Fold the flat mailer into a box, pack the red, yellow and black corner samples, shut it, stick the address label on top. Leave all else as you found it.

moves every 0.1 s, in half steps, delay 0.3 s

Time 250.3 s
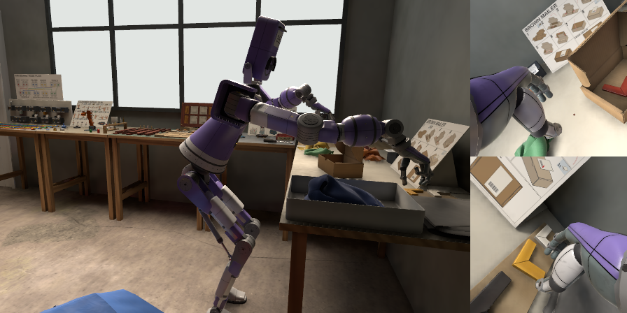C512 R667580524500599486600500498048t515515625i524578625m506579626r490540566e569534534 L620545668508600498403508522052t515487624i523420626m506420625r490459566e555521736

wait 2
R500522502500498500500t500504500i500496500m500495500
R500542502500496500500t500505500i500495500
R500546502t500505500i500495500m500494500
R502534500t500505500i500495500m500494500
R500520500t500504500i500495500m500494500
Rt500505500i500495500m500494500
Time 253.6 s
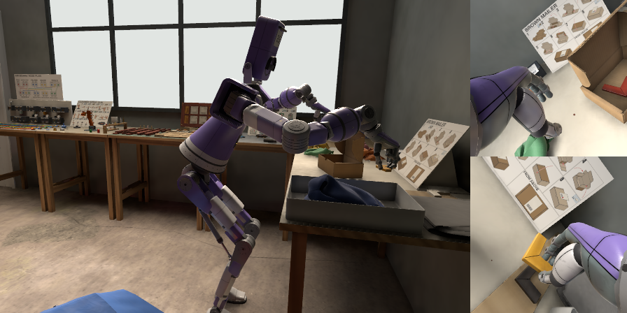C512 R642569542503599486599499513019t516529625i523563625m506562626r490543556e550541514 L620545668508600498403508522052t515487624i523420626m506420625r490459566e555521736

R437500586500488502500e498508502
R441500588502488502500e507506510
R460500564
R480502531
hold
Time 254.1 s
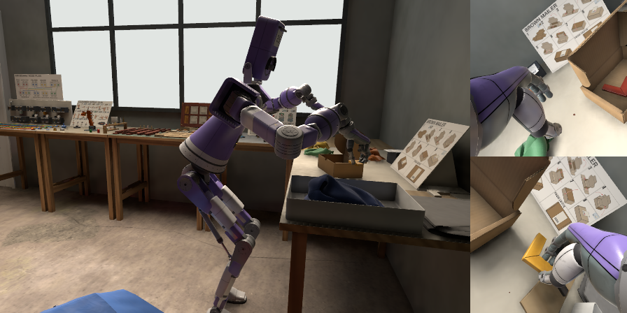C512 R624569563504599486597499525019t516529625i523563625m506562626r490543556e547544513 L620545668508600498403508522052t515487624i523420626m506420625r490459566e555521736

R500500500500498502500
hold
hold
R488500535
R476498572
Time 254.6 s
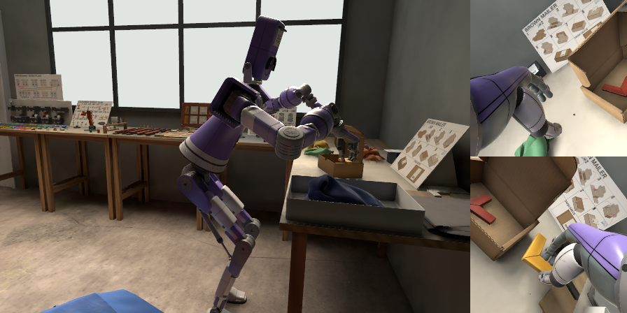C512 R620569569504599486596500527019t516529625i523563625m506562626r490543556e548544514 L620545668508600498403508522052t515487624i523420626m506420625r490459566e555521736

R475498594
R486498595
R498500596
R508500596
R515500591t500518494m500489495e548500571
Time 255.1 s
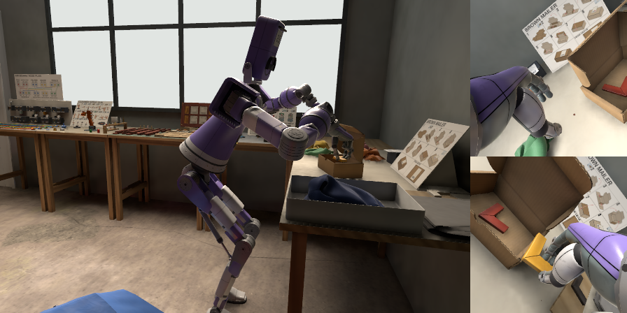C512 R616569583504599486596500528019t516529625i523563625m506562626r490543556e556547523 L620545668508600498403508522052t515487624i523420626m506420625r490459566e555521736

R521502587e544494570
R533502576
R540506564
R537516546
R526528529
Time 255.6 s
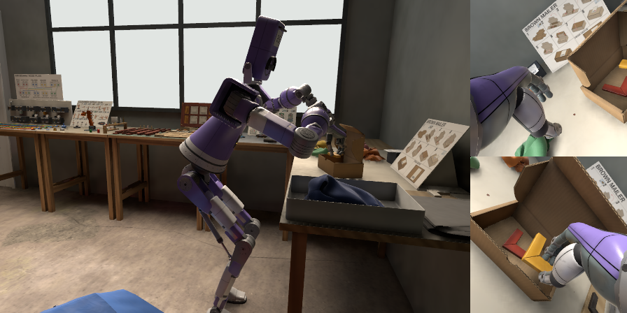C512 R619569606503599486596501528019t515528624i523562625m507562625r490543556e568547542 L620545668508600498403508522052t515487624i523420626m506420625r490459566e555521736

R513542511
R506554502
R500560500
R500560500
R500550498e488518495
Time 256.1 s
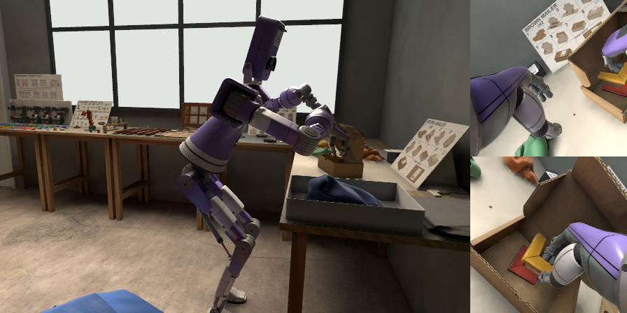C512 R626576615503599486596501527019t515528624i523562625m507562625r490543556e569550549 L620545668508600498403508522052t515487624i523420626m506420625r490459566e555521736

R500534498
R500516500
hold
hold
hold
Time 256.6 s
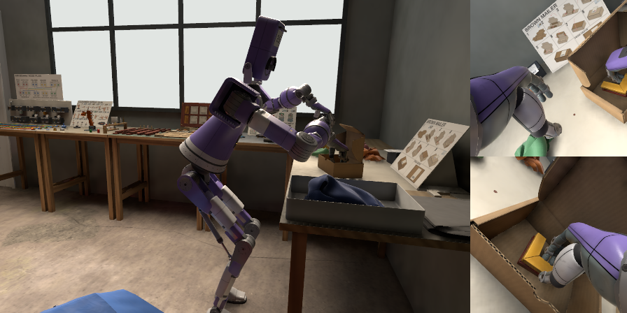C512 R626588614504599486596500528019t515528624i523562625m507562625r490543556e566554548 L620545668508600498403508522052t515487624i523420626m506420625r490459566e555521736

Rt501510498i500496499m499495498
Rt500501500i500500501m500499500
Rt500499500i500501500m500501500
Rt500499500i500502500m500502500
Rt500498500m500502500
Rt500498500i500503500m500503500
Rt500493500i500509500m500509500r500498504
Rt500489500i500513500m500513500r500499505
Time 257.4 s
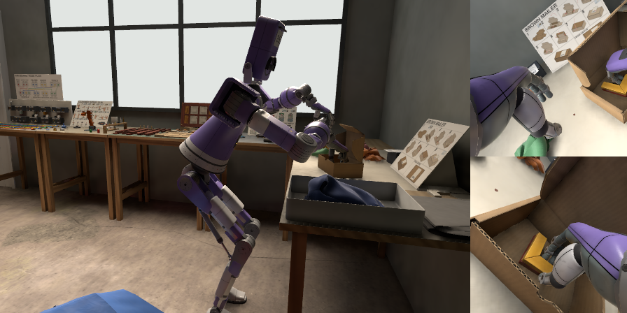C512 R626588615504599486596500528024t515525625i524564625m506564625r490543556e566554548 L620545668508600498403508522052t515487624i523420626m506420625r490459566e555521736

Rt500492500r500499505
Rr500499506
Ri500502500m500502500
Rr500499504
hold
hold
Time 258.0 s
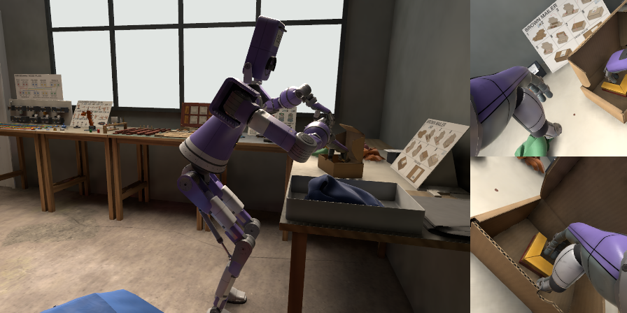C512 R626588615504599486596500528047t515515625i524578625m507578625r490541563e566554548 L620545668508600498403508522052t515487624i523420626m506420625r490459566e555521736

R500486500
R500462500
R502438500
R502422500
R488422493
R459440482e503476476
